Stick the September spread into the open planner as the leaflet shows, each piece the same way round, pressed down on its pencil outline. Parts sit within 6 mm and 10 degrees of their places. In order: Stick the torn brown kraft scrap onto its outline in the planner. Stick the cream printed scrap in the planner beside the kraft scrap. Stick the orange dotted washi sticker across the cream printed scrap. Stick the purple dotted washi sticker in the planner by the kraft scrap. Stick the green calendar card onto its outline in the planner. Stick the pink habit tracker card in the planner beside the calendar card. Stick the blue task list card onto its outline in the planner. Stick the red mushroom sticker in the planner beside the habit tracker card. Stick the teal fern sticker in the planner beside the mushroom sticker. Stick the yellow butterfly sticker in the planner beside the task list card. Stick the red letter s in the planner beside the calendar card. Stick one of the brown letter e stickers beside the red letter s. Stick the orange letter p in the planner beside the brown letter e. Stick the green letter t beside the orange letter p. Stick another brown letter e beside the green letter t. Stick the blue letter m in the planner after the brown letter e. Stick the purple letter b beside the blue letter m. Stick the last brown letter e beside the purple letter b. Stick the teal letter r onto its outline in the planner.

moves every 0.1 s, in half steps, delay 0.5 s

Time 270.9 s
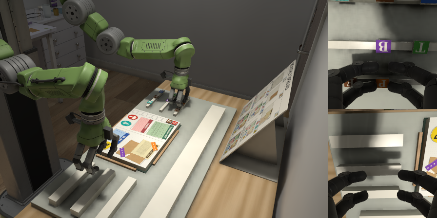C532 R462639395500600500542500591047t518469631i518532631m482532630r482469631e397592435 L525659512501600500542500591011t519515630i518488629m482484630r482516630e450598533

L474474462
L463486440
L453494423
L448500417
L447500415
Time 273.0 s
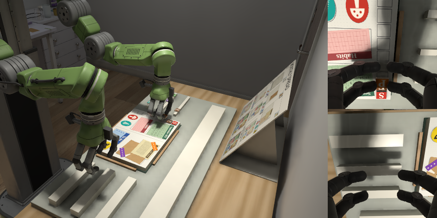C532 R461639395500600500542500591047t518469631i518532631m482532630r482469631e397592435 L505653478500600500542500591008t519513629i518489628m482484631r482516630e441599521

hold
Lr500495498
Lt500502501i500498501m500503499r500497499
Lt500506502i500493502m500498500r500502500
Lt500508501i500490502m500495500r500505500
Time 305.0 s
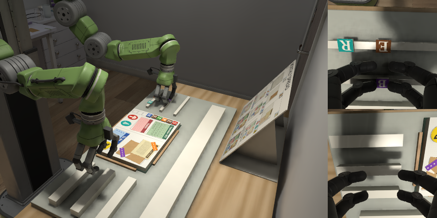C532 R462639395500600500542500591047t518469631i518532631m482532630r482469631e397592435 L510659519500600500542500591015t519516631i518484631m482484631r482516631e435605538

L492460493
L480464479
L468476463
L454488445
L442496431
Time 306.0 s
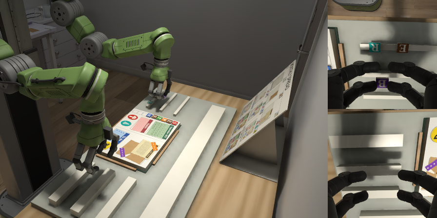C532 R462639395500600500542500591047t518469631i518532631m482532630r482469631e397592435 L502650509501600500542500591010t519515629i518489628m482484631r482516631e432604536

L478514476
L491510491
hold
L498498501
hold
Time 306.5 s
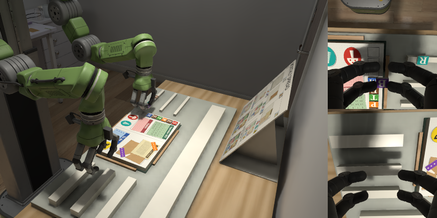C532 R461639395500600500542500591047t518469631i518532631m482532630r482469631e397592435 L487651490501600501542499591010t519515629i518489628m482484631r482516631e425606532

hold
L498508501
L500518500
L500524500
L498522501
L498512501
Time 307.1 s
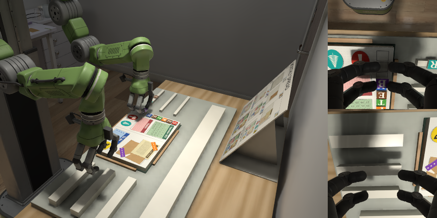C532 R462639395500600500542500591047t518469631i518532631m482532630r482469631e397592435 L485653488500600500542500591010t519515629i518489628m482484631r482516631e423607531

hold
Lm500505498
Lr500494498
hold
Lt500502501i500497501m500502499r500497499
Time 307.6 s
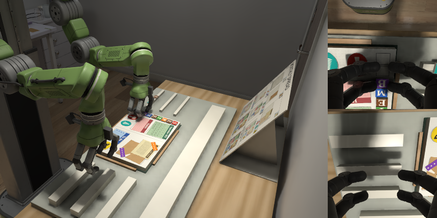C532 R461639395500600500542500591047t518469631i518532631m482532630r482469631e397592435 L485657487500600500542500591010t519515629i518489628m482484630r482516630e423608532

Lt500504502i500493502m500498500r500502500
Lt500506501i500490502m500494500r500505500
Lt500505501r500506501
L498500501m500495501
Li500497501
Li500498500
hold
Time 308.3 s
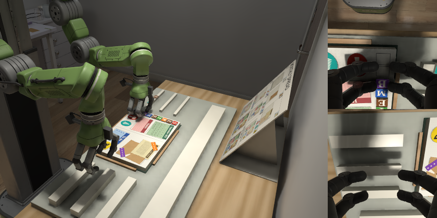C532 R461639395500600500542500591047t518469631i518532631m482532630r482469631e397592435 L485657487500600500542500591017t519518630i518485630m482484630r482517630e423608532

L498494501
L498488501
L498486501
L500486504
L505490518
L511496528
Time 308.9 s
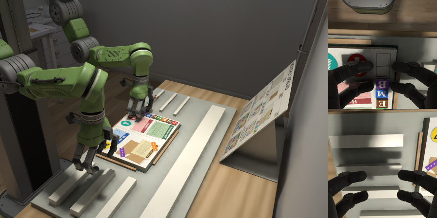C532 R461639395500600500542500591047t518469631i518532631m482532630r482469631e397592435 L485658487500600500542500591027t519522631i518478630m482479630r482522631e423608532

L510504522
L505510509
L499512503
L498510501
L498506501
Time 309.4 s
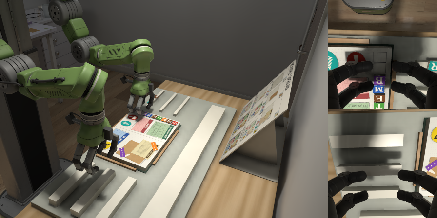C532 R461639395500600500542500591047t518469631i518532631m482532630r482469631e397592435 L485655489500600500542500591028t519522631i518478630m482478631r482522631e423608532

hold
L499504503501500502500
hold
hold
hold
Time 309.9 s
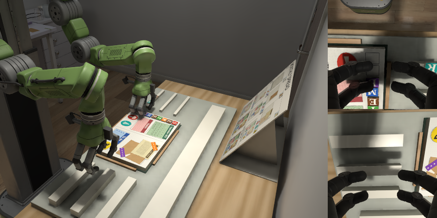C532 R461639395500600500542500591047t518469631i518532631m482532630r482469631e397592435 L487657491500600500542500591028t519522631i518478630m482479630r482522631e423608533

L498486505m500498502
L500470513
L507466533m500500501
L512472555m500501500
L518484579
L523498597
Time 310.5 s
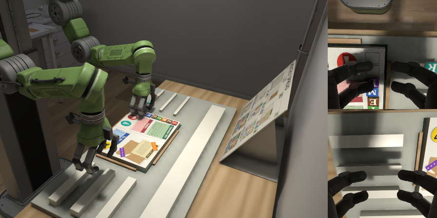C532 R461639395500600500542500591047t518469631i518532631m482532630r482469631e397592435 L487657491500600500543500590028t519522631i518478630m482479629r482522631e423608533

L524506603m500500499
L523506597
L519502576
L511502553
L504502528
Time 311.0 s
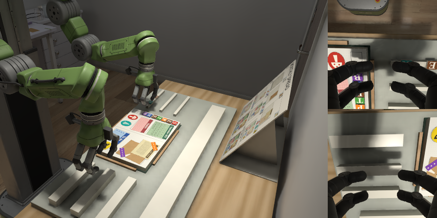C532 R461639395500600500542500591047t518469631i518532631m482532630r482469631e397592435 L490650502500600500542500591028t519522631i518478630m482478631r482522631e423607536

L500500509
hold
hold
hold
L498514501
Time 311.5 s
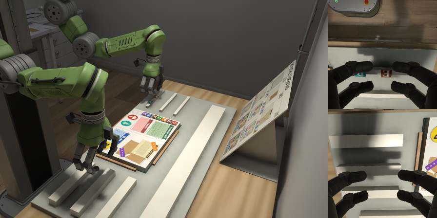C532 R462639395500600500542500591047t518469631i518532631m482532630r482469631e397592434 L495652525499600499543501590028t519522631i518478630m482478630r482522631e422607541

L498528501
L497532499499500498500
L497528499
hold
L498502501
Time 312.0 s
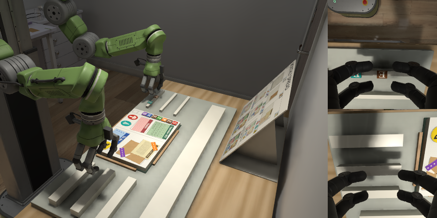C532 R462639395500600500542500591047t518469631i518532631m482532630r482469631e397592435 L495652526500600500542500591028t519522631i518478630m482478630r482522631e422607542

hold
L498500501
Lt500497500i500502500m500503500r500497500
Lt500495500i500505500m500505500r500495500
L498498501r500495500
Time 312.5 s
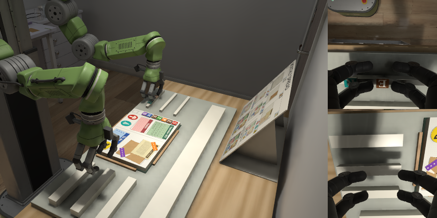C532 R462639395500600500542500591047t518469631i518532631m482532630r482469631e397592435 L495659525500600500543500591028t519522631i518478630m482478630r482522631e421609542

Lt500497500i500505500m500505500r500495500
Lt500498500i500505500m500504500r500495500
Lt500498500
Lt500502500i500501500m500501500r500498499
Lt500500499i500502498m500504498r500495497
Lt500499498i500503498m500505497r500494496
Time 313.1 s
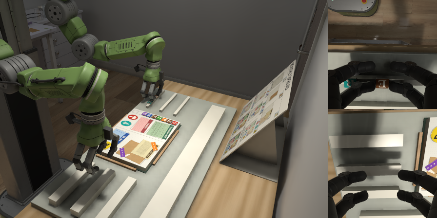C532 R462639395500600500542500591047t518469631i518532631m482532630r482469631e397592435 L495659526500600500543500591019t519517631i518482630m482482630r482518631e421609542

L498494501
L497484499
L496470497
L495462491
L487466475
L479474457
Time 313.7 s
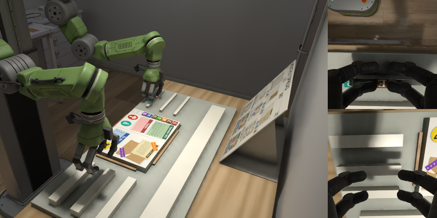C532 R462639395500600500542500591047t518469631i518532631m482532630r482469631e397592435 L495659526500600500542500591013t519516629i518487629m482484631r482516631e421609542

L472486436
L464496422
L459500413
L460502410
L463502415
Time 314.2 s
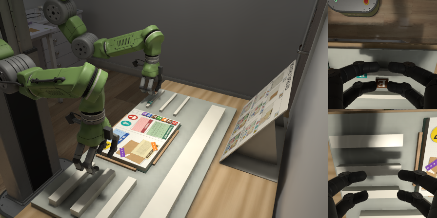C532 R461639395500600500542500591047t518469631i518532631m482532630r482469631e397592435 L493651522501600500543500591011t519515629i518488628m482484631r482516630e421608541

L467502427
L475508450
L485512472
L492510489
hold
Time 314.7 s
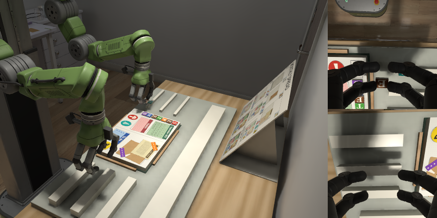C532 R461639395500600500542500591047t518469631i518532631m482532630r482469631e397592435 L484650500501600501542499591011t519515629i518488628m482484631r482516630e419608537

hold
hold
hold
L501508502
L501518502
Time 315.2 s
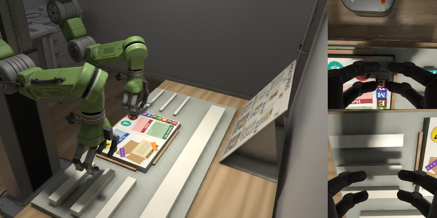C532 R461639395500600500542500591047t518469631i518532631m482532630r482469631e397592435 L480653490500600500542499591011t519515629i518488628m482484631r482516630e419609534

L501522502
L498522501
L498512501498498501500
L498504501r500495498
hold
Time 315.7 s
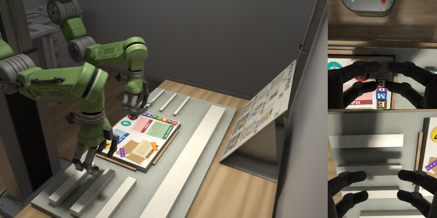C532 R461639395500600500542500591047t518469631i518532631m482532630r482469631e397592435 L480654490500600500542500591011t519515629i518488628m482484631r482516630e419609534

hold
Lt500501500i500499500r500496498
Lt500503501i500495501m500501500r500500499
Lt500506502i500491502m500496501r500504501
Lt500506502i500491502m500494501r500506501
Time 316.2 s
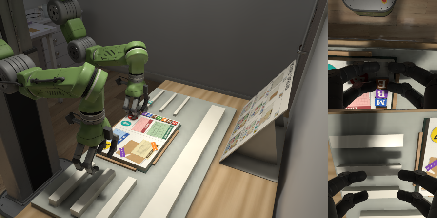C532 R461639395500600500542500591047t518469631i518532631m482532630r482469631e397592435 L480657490500600499542501591011t519515629i518488628m482484630r482516630e419610534

hold
Lm500495501r500505501
Lt500502501
hold
L498498501r500502501
L499492503t499501501
L499486503
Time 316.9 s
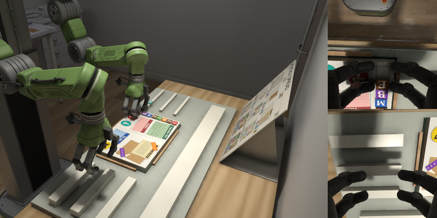C532 R461639395500600500542500591047t518469631i518532631m482532630r482469631e397592435 L480658490500600499542501591024t519520630i518480630m482481630r482519630e419610534

L498484501m500501500r500499500
L501488511t500499499
L509494525
L510500526
L506506515
L500512504
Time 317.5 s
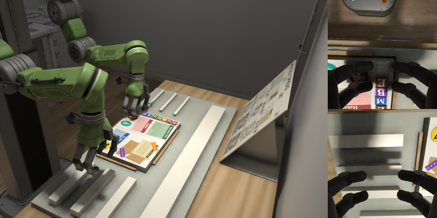C532 R462639395500600500542500591047t518469631i518532631m482532630r482469631e397592435 L480657490500600499542501591028t518523631i518479631m482477631r482523631e419609534

L500512500
L500508500
hold
hold
hold
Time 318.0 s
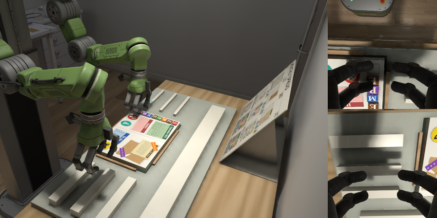C532 R461639395500600500542500591047t518469631i518532631m482532630r482469631e397592435 L482656494500600499542501591027t518522630i518479631m482478631r482522631e419609536

L498488505
L501474511m500499502
L510466526
L516472546
L522486565m500500499
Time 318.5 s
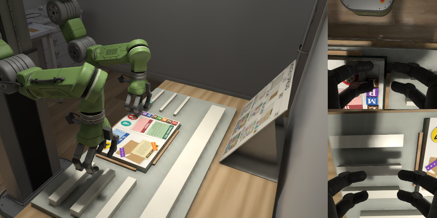C532 R461639395500600500542500591047t518469631i518532631m482532630r482469631e397592435 L482657493500600499542501591027t518522630i518479631m482479629r482522631e419610536

L528498576
L525504566
L517504548
L509502525
hold
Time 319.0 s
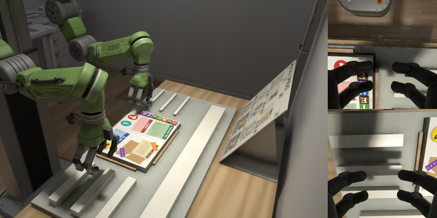C532 R462639395500600500542500591047t518469631i518532631m482532630r482469631e397592435 L484651499500600499542501591027t518522630i518479631m482478631r482522631e419608537

hold
L497498499502500499500
hold
hold
L498516501500502500500
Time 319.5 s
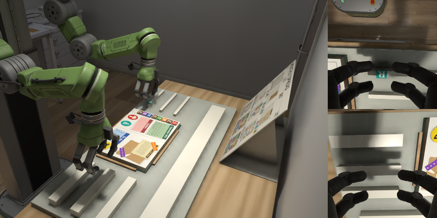C532 R462639395500600500542500591047t518469631i518532631m482532630r482469631e397592435 L490652513499600499542501591027t518522630i518479631m482478630r482522631e420608540

L496530502
L496532500
L497526499
L497516499
L498504501
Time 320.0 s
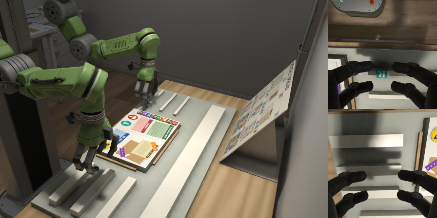C532 R461639395500600500542500591047t518469631i518532631m482532630r482469631e397592435 L490652513500600500542500591027t518522630i518479631m482478630r482522631e420608540

hold
hold
Lt500495500i500505500m500505500r500495500
hold
Li500505500r500495500
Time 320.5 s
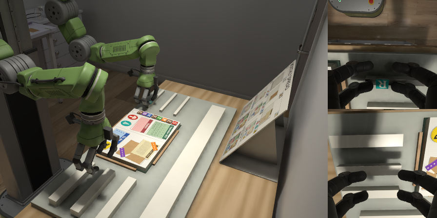C532 R462639395500600500542500591047t518469631i518532631m482532630r482469631e397592435 L489659513499600500543500590027t518522630i518479631m482478630r482522631e418610540

Lt500498500i500504500m500505500r500495500
Lt500498500i500503500
Lr500499500
Lt500501500i500502499m500502499r500497498
Lt500500499i500504498m500505498r500494497
L498494501m500505497r500494497
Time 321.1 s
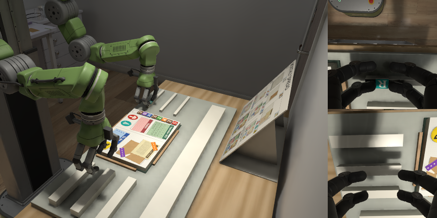C532 R462639395500600500542500591047t518469631i518532631m482532630r482469631e397592435 L489659513500600500543500591018t518517630i518483631m482482630r482518631e418610540

L498486501
L497474499
L494466497
L487464484
L478470469
L463484449
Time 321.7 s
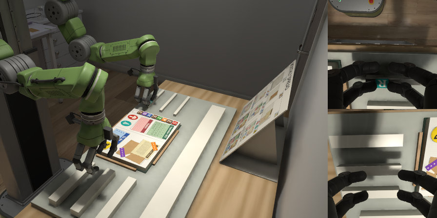C532 R462639395500600500542500591047t518469631i518532631m482532630r482469631e397592435 L489658513500600500542500591011t518516629i518488629m482484631r482516631e418610540

L454496436502500499500
L451500431
L454502436
L466510455
L482514476
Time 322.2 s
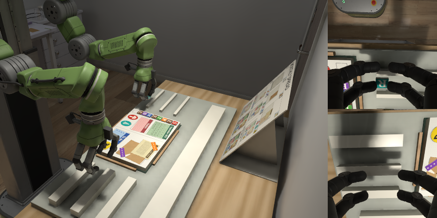C532 R461639395500600500542500591047t518469631i518532631m482532630r482469631e397592435 L486650508500600500542500591010t518516629i518489629m482484630r482516631e418608539

L492510490
hold
hold
hold
L496508502
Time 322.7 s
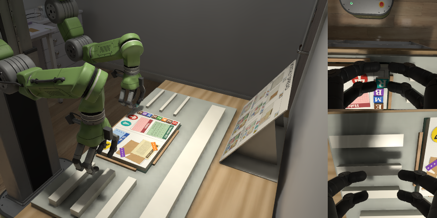C532 R461639395500600500542500591047t518469631i518532631m482532630r482469631e397592435 L476651493501600501542499591010t518516629i518489629m482484630r482516631e416609537

L496520502498500501500
L499524503
L499520503
L498512501
hold
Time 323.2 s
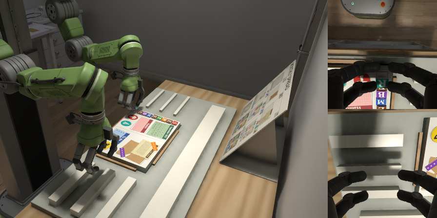C532 R461639395500600500542500591047t518469631i518532631m482532630r482469631e397592435 L475653492500600501542499591010t518516629i518489629m482484630r482516631e415610537

hold
hold
hold
Lt500501500i500498500m500502499r500497499
Lt500504501i500493501m500498500r500502500
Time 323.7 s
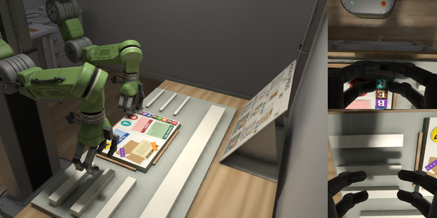C532 R461639395500600500542500591047t518469631i518532631m482532630r482469631e397592435 L475657492500600500542500591010t518516629i518489629m482484630r482516630e415611537

Lt500506501i500490502m500495501r500505501
Li500491502m500494501r500506501
Lr500506501
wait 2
Lm500498500
L499494503m500498501r500502501
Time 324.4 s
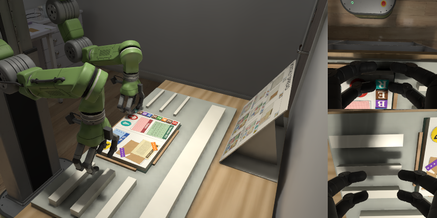C532 R461639395500600500542500591047t518469631i518532631m482532630r482469631e397592435 L475658492500600500542500591019t518519630i518484629m482482630r482517630e414611537

L499488503
L498486501m500501500r500500501
L499486503r500499500
L506490515
L513496527r500499499
L510504522
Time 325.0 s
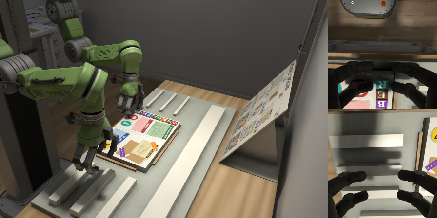C532 R461639395500600500542500591047t518469631i518532631m482532630r482469631e397592435 L475658492500600500542500591027t518522630i518479631m482478630r482522630e414611537

L503510510
L499512503
L498510501
L498506501
hold
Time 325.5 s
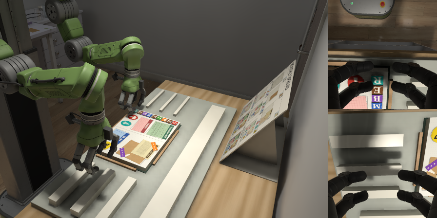C532 R461639395500600500542500591047t518469631i518532631m482532630r482469631e397592435 L476655495500600500542500591027t518522630i518479631m482478631r482523631e415610538

L498504501500500500500m500499502
hold
hold
L499492503t500503500i500497500m500495503r500503500
L498482501t500509501i500491500m500488503r500508500
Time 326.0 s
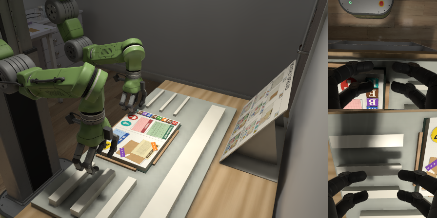C532 R461639395500600500542500591047t518469631i518532631m482532630r482469631e397592435 L477657496500600500543500590027t518522630i518479631m482479629r482522630e414611538

L497466495t500512504i500486505m500483506r500514505
L494454489t500514509i500486511m500483512r500514511
L491450480t500516515i500483515m500485514r500517515
L490452469t501516512i500482511m500484510r500518511
L489454458t501517507i500480506m500483505r500519506
L486458449t500520502i500481502m500482501r500519502
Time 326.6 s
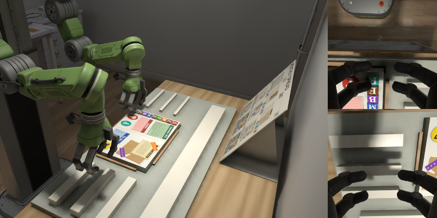C532 R462639395500600500542500591047t518469631i518532631m482532630r482469631e397592434 L477655496500600500543500591033t518525631i518476631m482475632r482525631e414610538

L485462442t500521500i500481500m500482500r500519500
L483464439t500518500i500482500m500483500r500518500
L482464437
L482464437t500506500m500494500
L483466443t500502499
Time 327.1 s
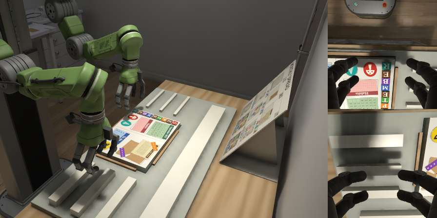C532 R461639395500600500542500591047t518469631i518532631m482532630r482469631e397592435 L475642488500600500543500591089t519551647i518447647m482446647r482553647e418606534

L485472451
L488478466i500501500
L492484477
hold
L499496498
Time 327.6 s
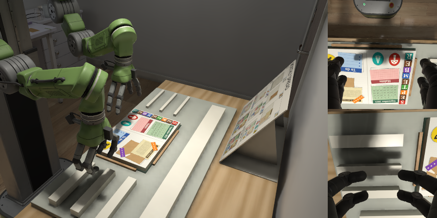C532 R461639395500600500542500591047t518469631i518532631m482532630r482469631e397592435 L471634472500600500542500591126t519573647i518425647m482426647r482575647e422599525

Le492466511
hold
hold
hold
hold
